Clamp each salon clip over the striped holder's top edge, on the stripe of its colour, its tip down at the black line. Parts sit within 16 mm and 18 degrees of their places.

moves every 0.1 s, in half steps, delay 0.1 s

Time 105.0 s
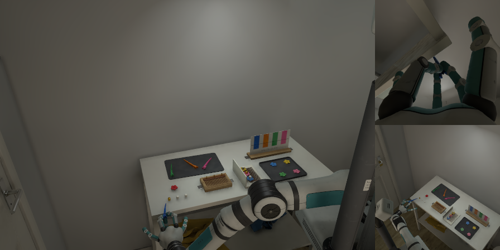C528 R465733478469502595501400502011t500505634i589471645m509509647r486518644l407470644e554657419

Rt500504496
hold
hold
Rm499499500
R502498501
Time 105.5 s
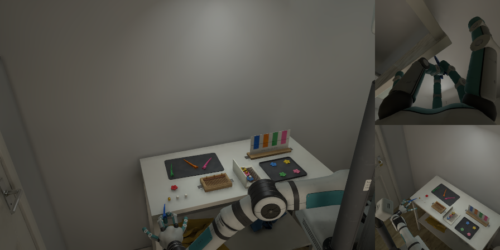C528 R465733478469502595501400502013t500509630i589471645m509508647r487517644l407470644e554657419

R503498505
R505498509
R505498512
R507498514
R508498515r501500502
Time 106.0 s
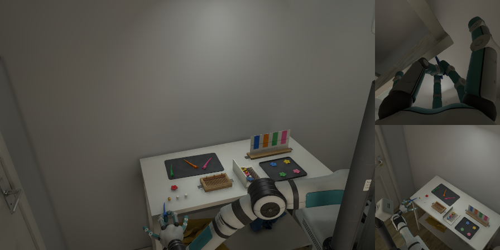C528 R466733481469502595501400502012t500509630i589471645m509507647r487517644l407470644e554656421

R509498518r501499502
R509498518r501499502
R507498514
R505498509
hold
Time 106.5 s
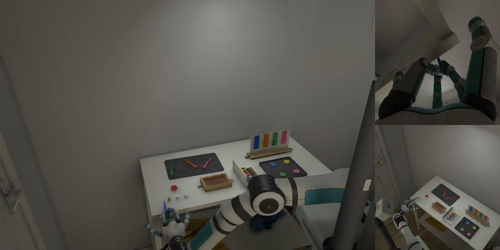C528 R467733485469502595501400502012t500509630i589471645m509507647r488517646l407470644e554655423

Rm499498499
Rm499496499
Rm499495499
hold
hold
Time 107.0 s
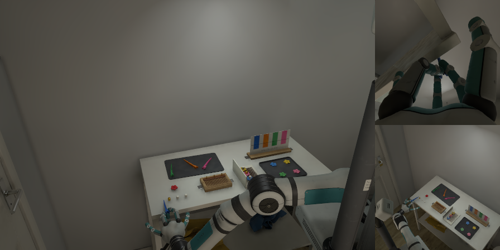C528 R467733485469502595501400502010t500509630i589471645m508503646r488517646l407470644e554655423

R503500500
R503504500
R504508498
R504510498
R501512498
R500512500
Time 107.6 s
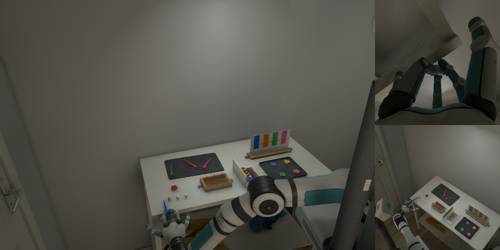C528 R468736485469502595501400502010t500509630i589471645m508503646r488517646l407470644e554658423

R503512500
R503512500
R503510500
R503510500
R502508501
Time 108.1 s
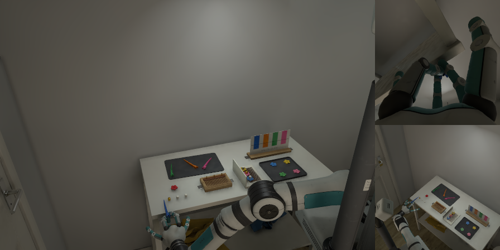C528 R468740485469502595501400502010t500509630i589471645m508503646r488517646l407470644e555662423

R502508501
R503508500
R503506500
R501502498
hold
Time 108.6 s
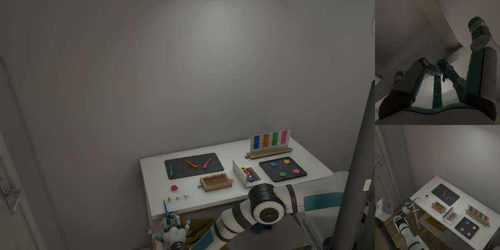C528 R468742485469502595501400502010t500509630i589471645m508503646r488517646l407470644e555665423

hold
hold
R505502488
R509506474
R515504460500496500500
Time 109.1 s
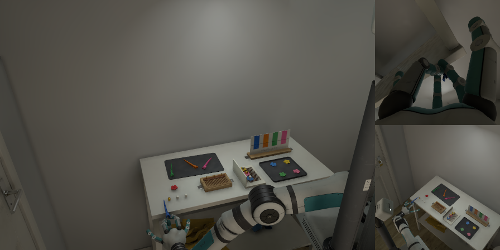C528 R468743482469502595501400502010t500509630i589471645m508503646r488517646l407470644e555665421

R515498455500494500500
R513494456500494500500
R512496463499494502500
R510498479
hold
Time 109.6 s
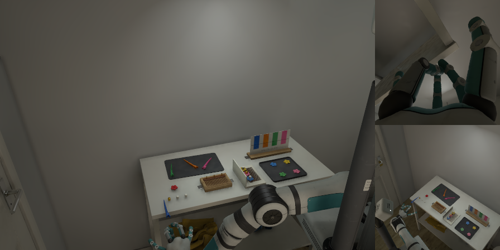C528 R471743472464502593501400503010t500509630i589471645m508503646r488517646l407470644e554659416

hold
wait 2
Rt500499500m499500500
Rt500490508m506510504r494508503l501500500
Rt500463521i498501501m521532509r482526507l504501502
Rt500428522i497501501m535554505r474536505l506502502
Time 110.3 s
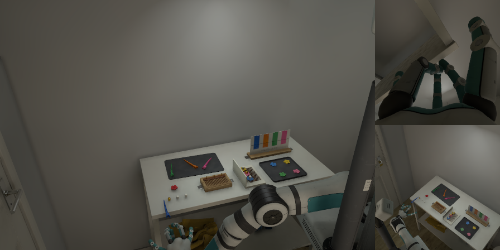C528 R471743472464502593501400503020t500497640i589471645m515513651r482525650l408470644e555659416

Rt500416508i497501502m534554499r472539501l506502503
Rt500444498m527543491r475534494
Rt500473495m515523493r483523494
Rt500488496m507511495r491512495
Rl501500500
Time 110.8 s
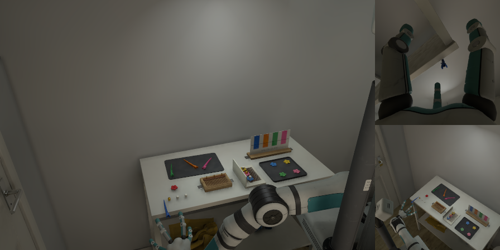C528 R471743472464502593501400503158t500414649i586472647m552571648r448571648l414472647e555659416

Rt500494498m501502499
R503494500503500497500t500503499i498501499m500500499r500500499l502501499
R501484498506500484500t500508500i495502500m497496500r503496500l505502500
R501472498510500469500t500512500i492502500m495493500r505494500l507502500
R501458498519500453500t500510500i491503500m494492500r506492500l509503500
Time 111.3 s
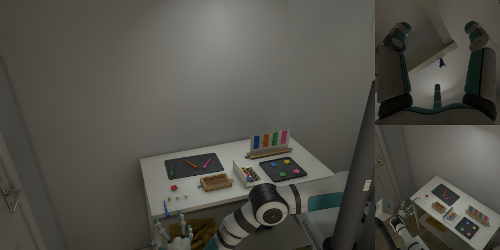C528 R471740471464503593489401498151t500418647i581474647m549568647r450568647l420474647e554656416

R504446498523500438500t500508500i490503500m494492500r506492500l510503500
R504440498525500432500t500505500i490503500m494492500r506492500l510503500
R503438500525500432500t500504500i490503500m494492500r506491500l510503500
R500438503525500432500t500504500i490503500m494491500r506491500l510503500
R500436506527502431500t500506500i490503500m494491500r506491500l510503500
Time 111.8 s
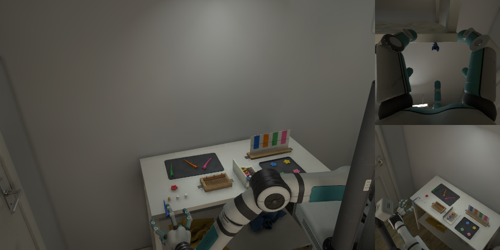C528 R471724471465502594433429477123t500428647i565479647m540555647r460555647l435479647e554641416

R501438508527502431500t500507500i490503500m494491500r506491500l510504500
R501440511524502434500t500508500i490504500m493491500r507491500l510504500
R499448510519502446500t500508500i489504500m493491500r507491500l511504500
R500462506514502462500t500508500i489504500m493491500r507491500l511503500
R500480503508502481500t500508500i489503500m493491500r507491500l511503500
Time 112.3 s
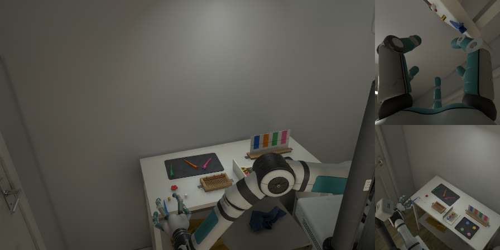C528 R471710473467502595407480468093t500440647i550484647m531542647r469542647l450484647e556630417

Rt500508500i489503500m493491500r507490500l511503500
Rt500509500i489504500m493490500r507490500l511504500
R503498500500500500500t500510499i489504499m493490499r507490499l512504499
Rt500511499i489504499m493490499r507490499l512504499
Rt500511500i489503500m497495500r503495500l510503500
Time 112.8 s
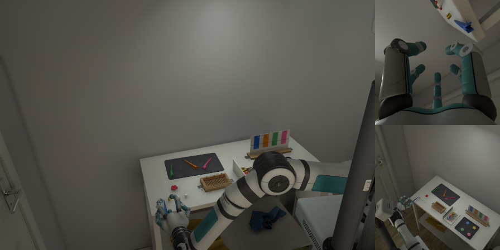C528 R471710474468502595407483469060t500454647i534489647m520528647r480528647l467489647e556630417

Rt500511500i495501500m497496500r503496500l505501500
Rt500511500i496501500m497496500r503497500l504501500
Rt500511500
Rt500506498i489504496m494491496r506491496l511504496
Rt500501500i499501500m499499500r500499500l501501500
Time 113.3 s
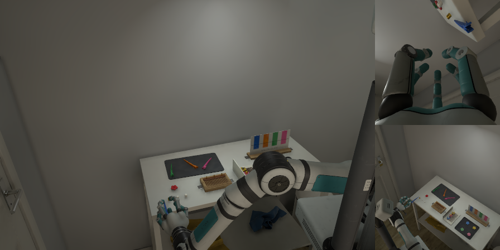C528 R471710474468502595407483469039t500471646i525492646m516521646r485522646l475492646e556630417

Rt500502501
Rt500507498i494502497m496495497r504495497l506502497
Rt500501500i502499501m501502501r499501501l498499501
Rt500499500r499502501l497499501
hold
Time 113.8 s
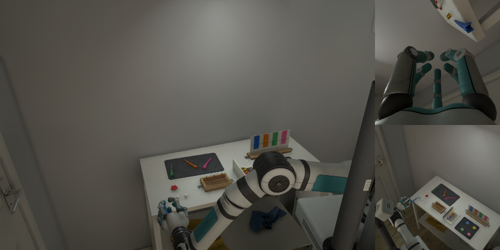C528 R471710474468502595407483469036t500473646i524492646m515520646r485520646l476492646e556630417

hold
hold
hold
R502520501
R500544503500500503500
R502568504
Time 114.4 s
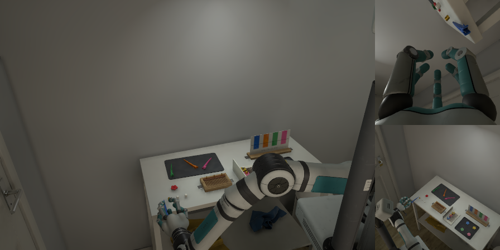C528 R471715474468501595407482469039t500472646i526492647m516522647r484522646l474492646e555634417

R500578506499498504500
R498572514499498504500
R496556523
R495536527
R497516526
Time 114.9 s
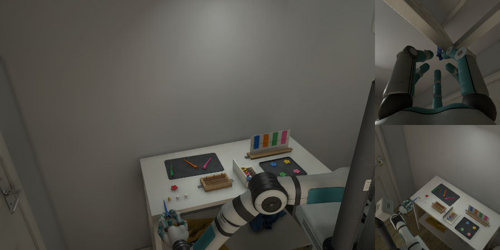C528 R470732478468501595407480468039t500472646i526492647m516522647r484522646l474492646e554651420

R498504514
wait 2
R503498500
Rt500501500i498501500m499498500r501499500l501500500
Rt500505500i495502500m497495500r503496500l505501500
Rt500508500i492503500m495493500r505493500l508502500
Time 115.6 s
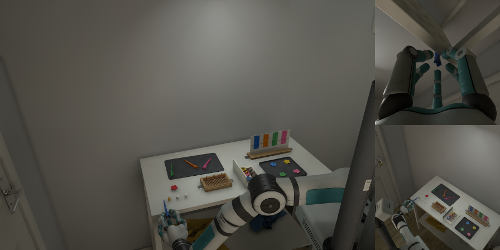C528 R469733480467501594407480468038t500473646i525492647m516522647r484522646l474492646e554652421

Rt500510500i495502500m497495500r506492500l510503500
Rt500504500i494502500m497495500r503496500l505502500
Rt500504500i495501500m497496500r502496500l504502500
Rt500503499i494502498m496495498r503496498l504502498
Rt500501500i498500499m499499499r501499500l501501500
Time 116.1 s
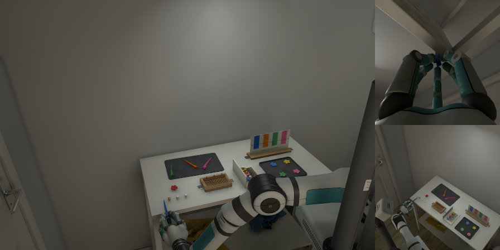C528 R469733480467501594407480468019t500482646i517495647m510514647r490514647l483495647e554652421

Rt500501500i497501499m498498499r501498499l502501499
Rt500504498i494502497m496494497r503495497l506502497
Rt500508496i490503494m493491494r506491494l510503494
Ri491503495r506492495l509503495
Ri496501498m495494496r505494496l505501498
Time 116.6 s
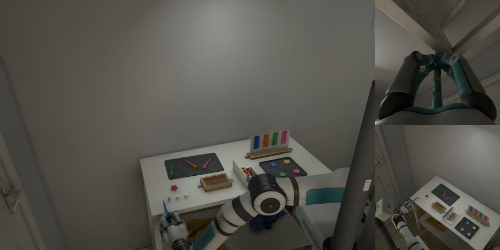C528 R469733480467501594407480468013t500483646i509497643m508511645r492511645l491497643e554652421

Ri498500499m496494497r504495497l502500499
Rt500506496m496495497
Rt500506497i499500500r504496497l501500499
Rm497495497l501500500
Rt500507496i498500499m496494496r504495497l502501499
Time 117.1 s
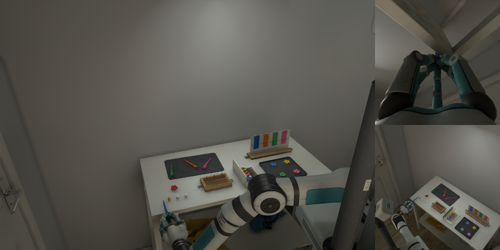C528 R469733480467501594407480468013t500483646i510497644m508511646r492511645l491497643e554652421

Ri497500499
R502496501t500509496i496500498m495493496r505493496l504501498
R502478501t500513493i490502494m491488492r509488492l510503494
R500460506t500514492i489502493m490487490r509487490l511503493
R495446525r509488491
